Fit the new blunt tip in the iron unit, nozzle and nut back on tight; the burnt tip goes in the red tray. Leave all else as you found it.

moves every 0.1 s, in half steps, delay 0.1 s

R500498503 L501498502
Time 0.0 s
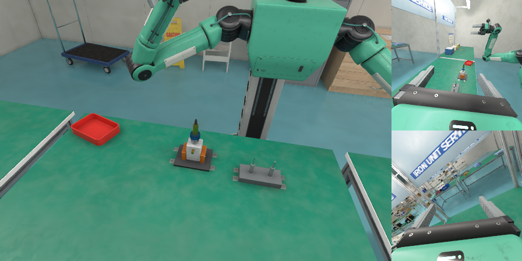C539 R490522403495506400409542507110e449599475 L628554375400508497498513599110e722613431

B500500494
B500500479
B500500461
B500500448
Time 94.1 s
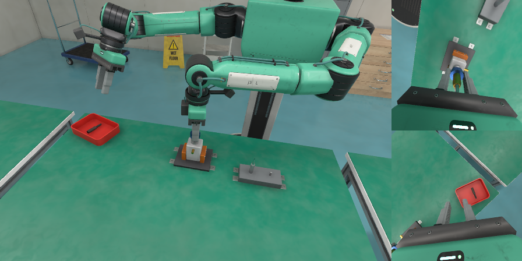C539 R430595415470591470429500570030e437573520 L506620392500600500490500401031e599568400

L503498503498612501500
L503498503500612500500e493498504
L501498502500612500500
L501498502498612501500e497498503
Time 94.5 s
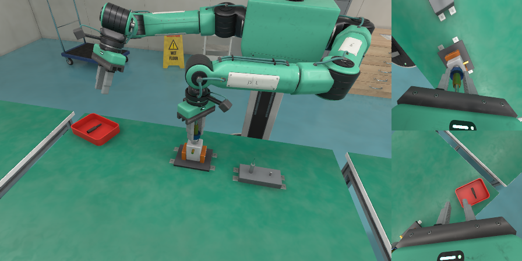C539 R430595415470591470429500570030e437573520 L506620392500600500420500440031e599567399

L501498502498612501500
L503498503498612501500e496496501
L503498503498612501500
L503498503500612500500
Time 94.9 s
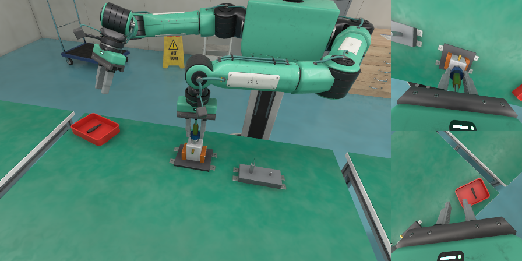C539 R430595415470591470429500570030e437574519 L506620392500600500402500518031e599567399

L503498503500612500500e495500504
L503498503500612500500
L503498503500604500500
L503498503500566500500
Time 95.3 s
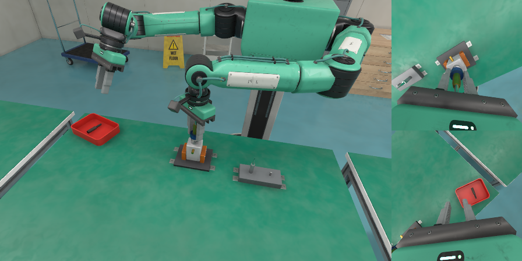C539 R430595415470591470429500570030e437573520 L506620392500600500446500584031e599566399

L503498503500526500500
hold
hold
L503498503500498500510
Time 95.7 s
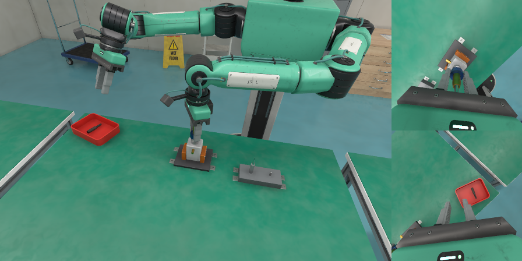C539 R430595415470591470429500570030e437573520 L506620392500600500473500596031e599567399

L503498503500498500508e493494504
hold
L503498500498500501500
L503498500498492501500
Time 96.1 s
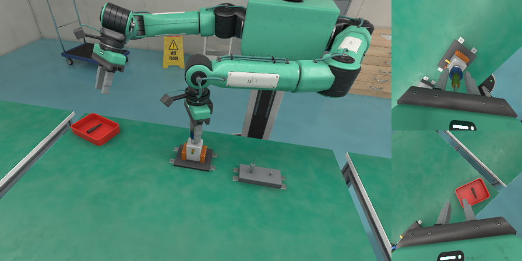C539 R430595415470591470429500570030e437574519 L506621393500600500473500596039e599566400

L504498499500454500500
L503498500500414500500
L501498502500392500500e494504505
L503498503501388502500
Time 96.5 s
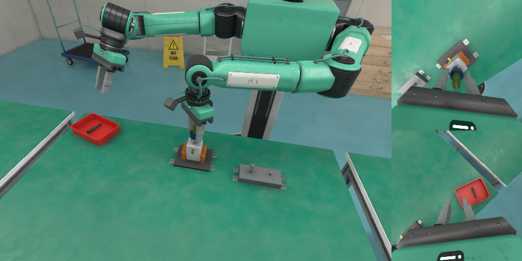C539 R430595415470591470429500570030e437574519 L506621392500600500444501583039e599566399

L504498502501388502500e498502501
L504498502500388500500
L503496500500388500500
L501498502500388500500e491500505
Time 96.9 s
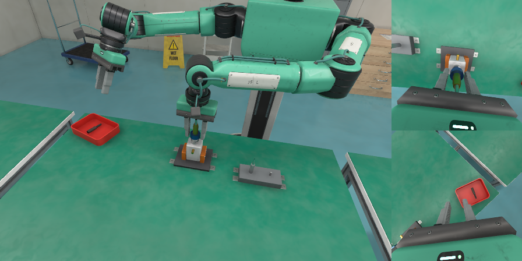C539 R430595415470591470429500570030e437573520 L506621392500600500401500515039e599567399

L503498500500388500500
L503498503500390500500
L503498503501390502500
L503498503501388502500e497500503
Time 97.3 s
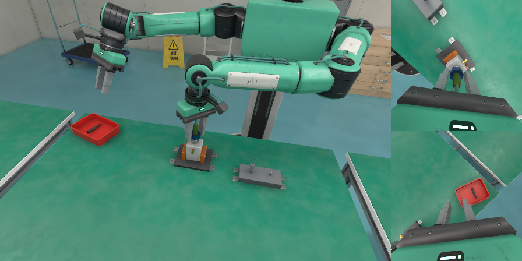C539 R430595415470591470429500570030e437574519 L506620392500600499422500438039e599567399

L503498500502388499500
L503496500502388499500
L503498503500388500500
L503498500500388500500e495504504
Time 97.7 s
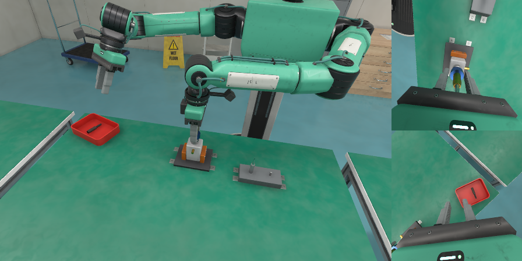C539 R430595415470591470429500570030e437574519 L506620393500600500492500400039e599568400

L503498500500388500500
L504498502500388500500
L504498502501388502500e496502501
L503498500501388502500
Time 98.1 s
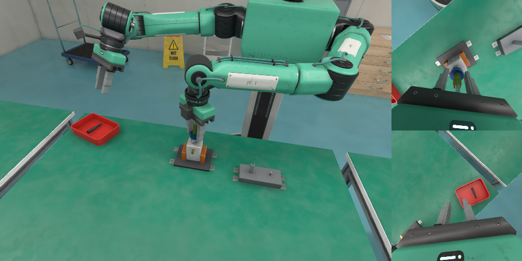C539 R430595415470591470429500570030e437573519 L506621393501600500568499427039e599569400

L503498500500388500500
L503498503500388500500
L503498503500388500500
L503498503500390500500e495502504
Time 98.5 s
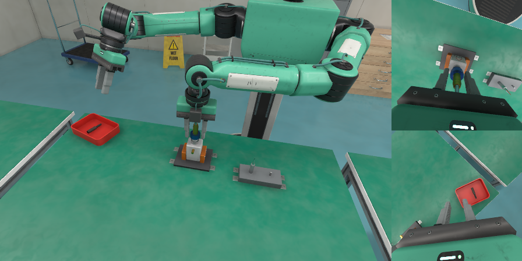C539 R430595415470591470429500570030e437573519 L506621392500600500600500500039e599570400

L503498500500390500500
L503496500500388500500
L503498503501388502500e497506503
L504498502500396500500
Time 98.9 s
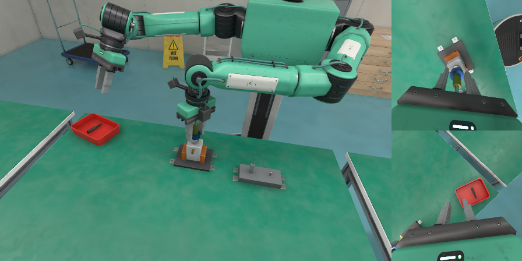C539 R430595415470591470429500570030e437574519 L506620392500600500568500573039e599571400

L503498500500434500500
L501498502500474500500
hold
L504498502498500501484
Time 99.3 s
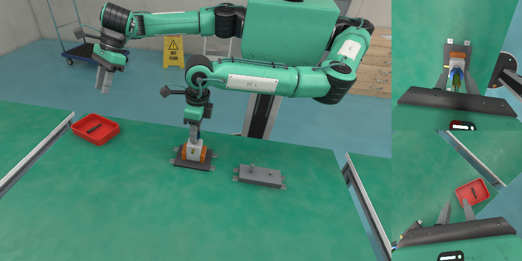C539 R430595415470591470429500570030e437573520 L506621392500600500524500597039e599571400

L504498502
hold
hold
L504498502500508500500
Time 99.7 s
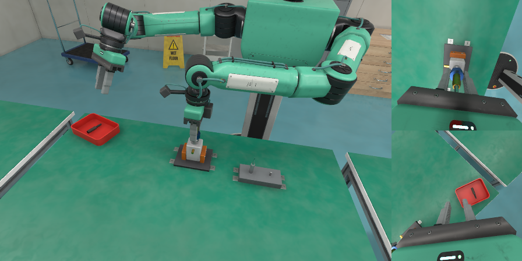C539 R430595415470591470429500570030e437573520 L506621392500600500524500597031e599571400

L504498502500546500500
L504498502500588500500
L504498502500608500500e497492503
L504498502500612500500
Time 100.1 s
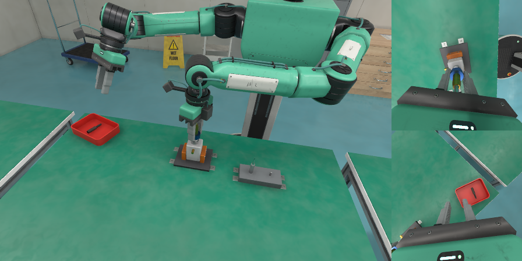C539 R430595415470591470429500570030e437573520 L506621393500600500562500578031e599572400

L503498500498612501500
L503498500498612501500e494494502
L503498500498612501500
L503498500498612501500
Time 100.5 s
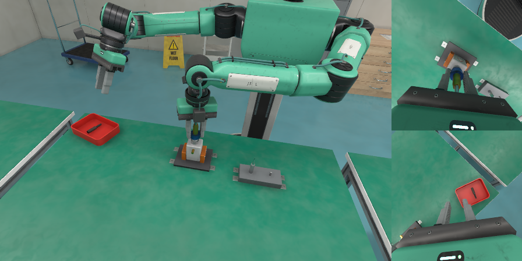C539 R430595415470591470429500570030e437573519 L506621393500600500600500507031e599570400

L503498500498612501500e494496502
L503498500498612501500
L501498502498612501500
L501498502498612501500e497496503
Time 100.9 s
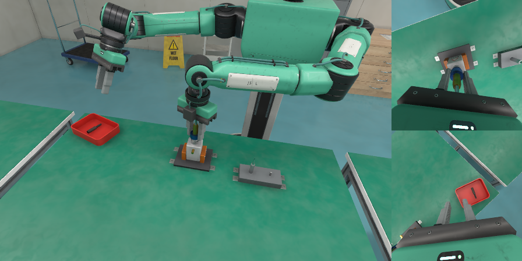C539 R430595415470591470429500570030e437573519 L506621393501600500573500432031e599569400

L501498502498612501500
L501498502498612501500
L501498502498612501500e494498502
L501498502498612501500
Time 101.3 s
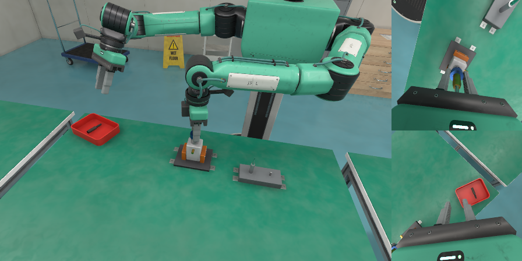C539 R430595415470591470429500570030e437573519 L506621392500600500500500400031e599568400

L501498502498612501500
L500498503498612501500e497494503
L500498503498612501500
L500498503498612501500
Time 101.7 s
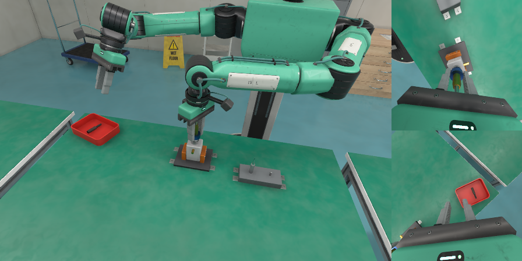C539 R430595415470591470429499570030e437574519 L506621392501600500427500432031e599567399

L501498504498612501500e497500503
L501498504498612501500
L501498504500612503500
L501498504501612502500e497496503
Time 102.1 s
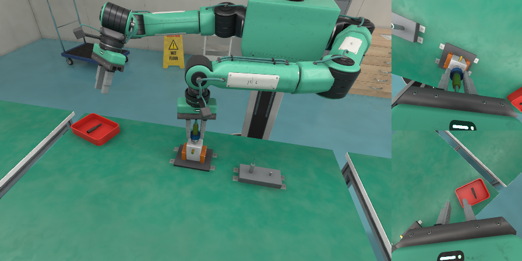C539 R430595415470591470429500570030e437573520 L506621392501600499400501507031e599567400

L503498503500612500500
L503498503500612500500
L503498503500612500500
L503498503500606500500e495500504
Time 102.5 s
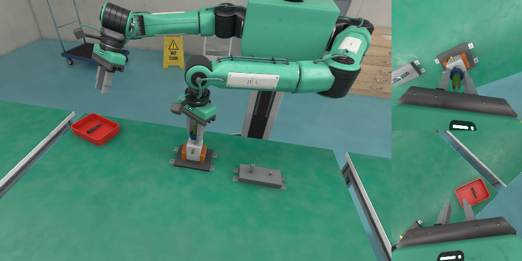C539 R430595415470591470429500570030e437573520 L506621392500600500437501578031e599566399

L503498503500566500500
L503498503500524500500
hold
hold
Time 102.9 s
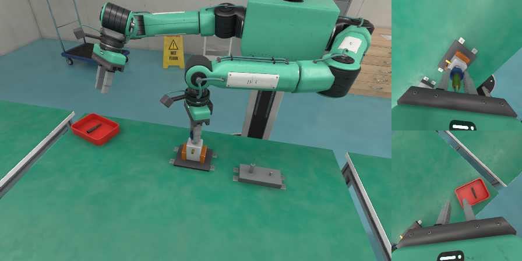C539 R430595415470591470429500570030e437573520 L506621392500600500473500596031e599566400

L503498503500500500510
L504498502500500500508
hold
hold
L503498500500492500500
